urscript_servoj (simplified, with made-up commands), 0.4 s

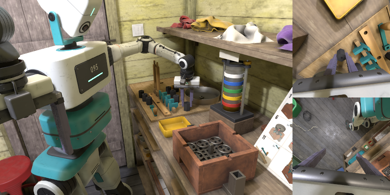R joints 43 112 -10 125 -55 107 -130, 240 -400 1137, 0 0 -100, 34 94 0, 128. L joints 94 72 -105 105 79 -86 127, 417 442 887, -2 20 -98, -100 -6 1, 33. Torso joints 376. Base. Camera 557 -632 1403, -30 87 -40, 95 30 -7
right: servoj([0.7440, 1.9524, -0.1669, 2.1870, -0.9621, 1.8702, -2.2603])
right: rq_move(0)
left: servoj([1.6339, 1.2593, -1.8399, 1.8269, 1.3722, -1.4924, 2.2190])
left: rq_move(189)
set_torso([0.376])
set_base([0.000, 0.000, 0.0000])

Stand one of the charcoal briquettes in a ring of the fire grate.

right: servoj([0.7443, 1.9522, -0.1679, 2.1867, -0.9627, 1.8701, -2.2608])
left: servoj([1.6620, 1.2554, -1.8126, 1.8386, 1.3949, -1.5441, 2.2227])
left: rq_move(212)
set_base([0.000, 0.000, 0.0003])
